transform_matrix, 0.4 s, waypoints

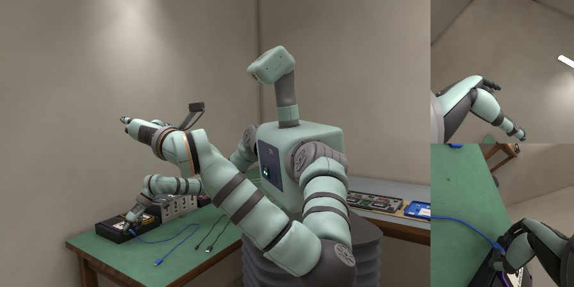R 556 -284 32, 21 -26 -94, 74 67 -2, 12, tips 16 22 91, 14 56 92, 5 38 57. L 453 215 496, -7 -100 5, -98 6 -21, 61, tips 13 11 103, 13 -89 104, 5 -37 63. Base. Camera 431 951 566, -17 -97 -17, -98 18 -5
right matrix: -0.636 0.743 0.209 0.556 0.697 0.669 -0.258 -0.284 -0.332 -0.018 -0.943 0.032; gripper: 0.012; thumb: 0.016 0.022 0.091; index: 0.014 0.056 0.092; middle: 0.005 0.038 0.057
left matrix: -0.202 -0.977 -0.071 0.453 0.063 0.059 -0.996 0.215 0.977 -0.205 0.049 0.496; gripper: 0.061; thumb: 0.013 0.011 0.103; index: 0.013 -0.089 0.104; middle: 0.005 -0.037 0.063
base: 0.000 0.000 0.000

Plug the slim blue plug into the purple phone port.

right matrix: -0.641 0.737 0.214 0.543 0.695 0.676 -0.245 -0.274 -0.325 -0.008 -0.946 0.025; gripper: 0.007; thumb: 0.014 0.026 0.091; index: 0.014 0.053 0.092; middle: 0.005 0.037 0.062
left matrix: -0.202 -0.977 -0.071 0.453 0.063 0.059 -0.996 0.215 0.977 -0.206 0.050 0.496; thumb: 0.013 0.010 0.103; index: 0.014 -0.089 0.104; middle: 0.005 -0.036 0.063
